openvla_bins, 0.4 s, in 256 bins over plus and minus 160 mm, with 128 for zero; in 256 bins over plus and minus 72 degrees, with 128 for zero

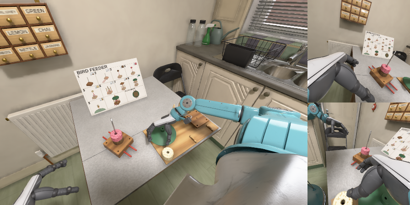R 23 179 593, -13 97 20, -97 -17 19, 68, tips 15 6 124, 21 88 126, 4 88 125. L -294 252 433, 58 6 81, 71 46 -54, 96, tips 15 12 123, 21 -106 124, 4 -106 125. Base. Head -45 41. Camera 1368, 0 -76 -65

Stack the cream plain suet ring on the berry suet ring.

159 153 127 128 128 128 181 128 128 128 128 128 128 128 128 128 128 128 128 128 128 128 255 128 128 128 128 128 128 128 128 128 128 128 128 128 128
